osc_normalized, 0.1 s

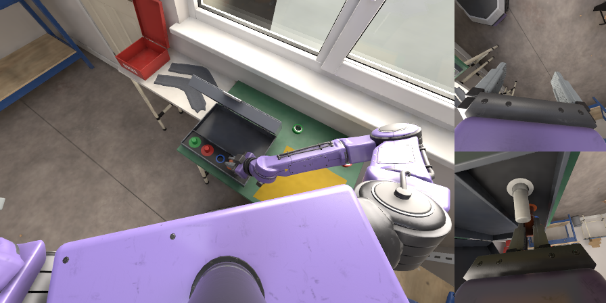R 362 -76 61, 50 48 -73, -69 72 0, 17. L 266 556 347, 0 0 -100, 0 100 0, 94. Base. Head -11 66. Camera 109 -12 762, 40 -8 -91, -20 -98 0

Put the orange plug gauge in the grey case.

[0.000, 0.000, -0.017, 0.000, 0.000, 0.000, 1.00, 0.000, 0.000, 0.000, 0.000, 0.000, 0.000, -1.00, 0.000, 0.000, 0.000, 0.000, 0.000]
